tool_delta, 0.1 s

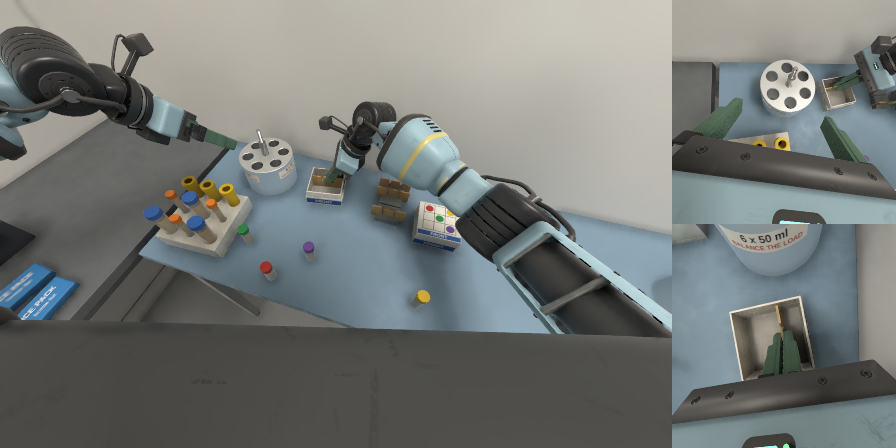R -19 458 455, -48 88 7, 13 0 99, 2. L -261 284 409, 35 76 55, 84 0 -54, 110. Base. Head 1 57. Camera 497, 0 84 55, 100 0 0

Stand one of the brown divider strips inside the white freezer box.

R500500500500500500518 L500500500 B500500500
